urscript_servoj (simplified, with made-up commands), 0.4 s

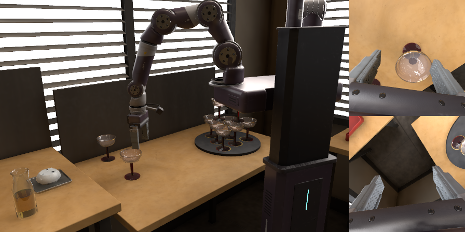R joints 40 10 16 114 0 40 -34, 313 -401 377, 0 0 -100, 9 100 0, 94. L joints 64 24 62 75 2 20 -11, 211 497 156, 0 -2 -100, -82 58 -1, 94. Torso joints 841. Base. Camera -914 740 597, 91 -32 -28, -34 -94 -2
right: servoj([0.6991, 0.1825, 0.2744, 1.9923, -0.0052, 0.6900, -0.6020])
right: rq_move(0)
left: servoj([1.1245, 0.4237, 1.0772, 1.3143, 0.0344, 0.3408, -0.2004])
left: rq_move(0)
set_torso([0.841])
set_base([0.000, 0.000, 0.0000])

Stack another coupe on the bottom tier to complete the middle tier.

right: servoj([0.6983, 0.1819, 0.2746, 1.9930, -0.0071, 0.6887, -0.5997])
left: servoj([1.1811, 0.4924, 1.0433, 1.2471, -0.0088, 0.3630, -0.1838])
